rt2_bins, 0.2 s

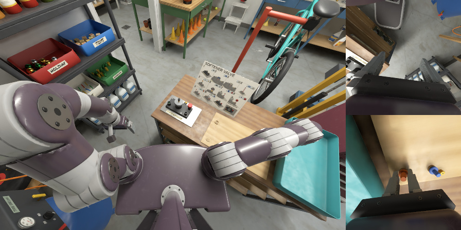R 209 -700 38, 0 1 -100, 57 82 1, 25. L 235 246 281, 0 0 -100, 0 100 0, 94. Base. Camera 6 -5 855, 48 -1 -88, -3 -100 0

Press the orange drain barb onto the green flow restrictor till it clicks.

0 128 128 128 128 128 128 188 128 128 128 128 128 128 0 128 128 128
